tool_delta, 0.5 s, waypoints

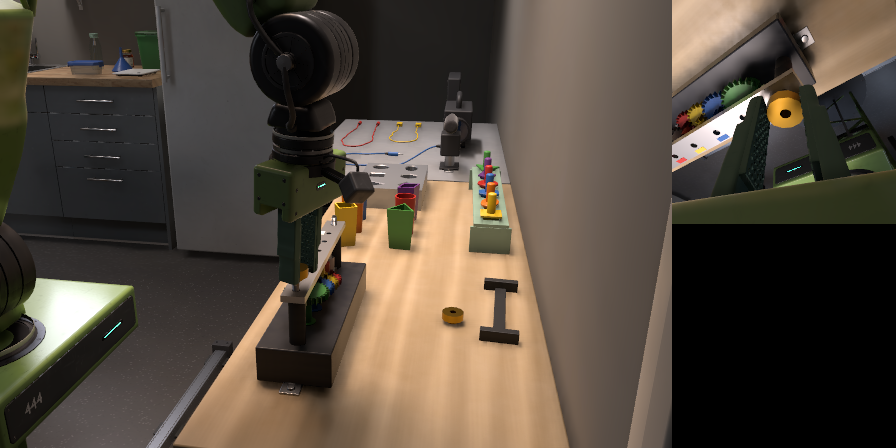R -44 297 662, -6 100 3, -49 0 -87, 27. Base. Camera 426, 0 33 94, 100 0 0

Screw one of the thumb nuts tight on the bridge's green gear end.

R501500509500500500474 B500500500
